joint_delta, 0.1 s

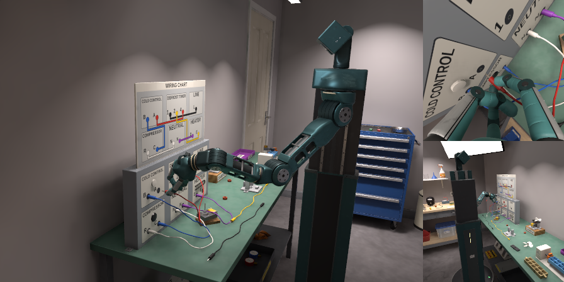R joints 43 43 70 -56 -59 -129, 457 -544 1046, 0 -59 -81, -1 81 -59, 20, tips 0 29 106, 9 5 149, -13 7 152. Torso joints 711. Base. Camera 1483 82 1504, -89 -40 -21, -41 91 3

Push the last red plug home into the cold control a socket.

R507508494517497491485i488495492m513494494 B500500500
